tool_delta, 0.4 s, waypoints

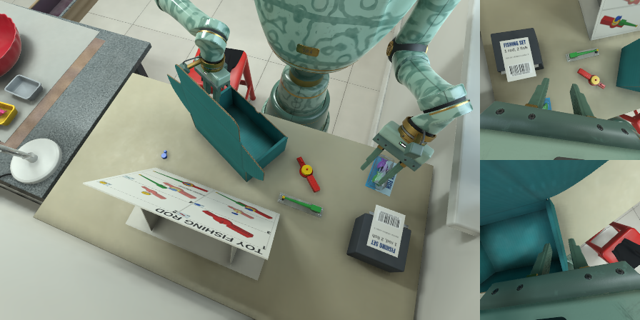R -119 697 530, -14 98 -12, -65 0 76, 34. L 310 642 242, -36 86 -35, -67 2 74, 42. Base. Camera 1581, -4 92 40, 100 4 0

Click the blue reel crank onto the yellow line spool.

R536564467500500499503 L500500500500500500500
